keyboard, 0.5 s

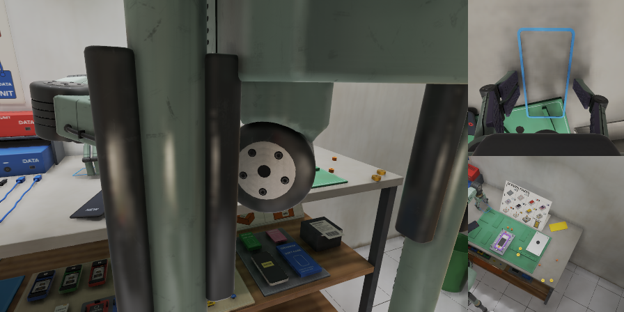R -417 265 775, 9 100 1, -9 0 100, 88. Base. Camera 284, 0 28 96, 100 -1 0

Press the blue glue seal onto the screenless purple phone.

> x17
